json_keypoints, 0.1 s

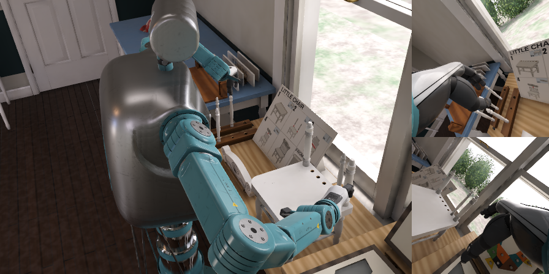R 415 -299 363, 34 25 -91, 73 54 42, 96, tips 15 -12 123, 21 106 124, 4 106 125. L 353 436 362, 13 20 -97, -50 -83 -24, 32, tips 15 -23 124, 24 -70 125, 7 -70 125. Base. Camera -70 -994 1216, 16 79 -59, 97 -25 -7
{"right": {"points": [374.3, -329.4, 471.3, 373.1, -330.5, 338.0, 457.8, -268.4, 387.3], "thumb": [15.0, -12.0, 123.1], "index": [21.2, 105.6, 124.2], "middle": [4.1, 106.3, 125.3]}, "left": {"points": [337.9, 412.0, 478.6, 339.9, 414.5, 355.8, 366.0, 457.7, 368.2], "thumb": [14.7, -23.4, 124.2], "index": [24.2, -70.3, 125.3], "middle": [6.6, -70.5, 124.9]}, "base": [0.0, 0.0, 0.000]}

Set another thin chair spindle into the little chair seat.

{"right": {"points": [374.5, -329.7, 471.3, 373.2, -330.9, 338.0, 458.0, -268.7, 387.1]}, "left": {"points": [327.6, 470.6, 460.9, 322.4, 458.8, 338.8, 345.3, 505.6, 344.5], "thumb": [14.8, -23.5, 124.2], "index": [24.3, -70.2, 125.3]}, "base": [0.0, 0.1, 0.000]}
